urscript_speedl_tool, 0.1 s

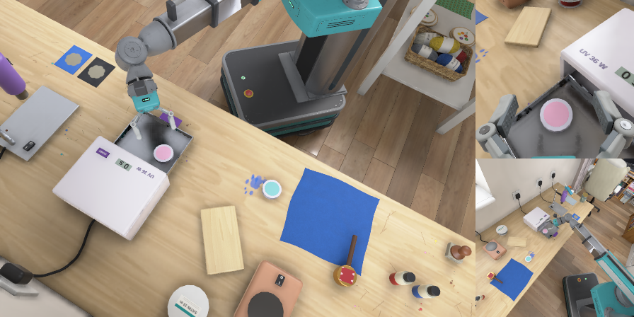R -128 711 369, 34 44 -83, -93 0 -37, 70. Camera 827, 8 91 40, 100 -9 0

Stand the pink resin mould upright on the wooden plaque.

speedl(in_tool([-0.085, -0.004, 0.036, 0.00, 0.00, 0.00]), a=5)
rq_move(1)
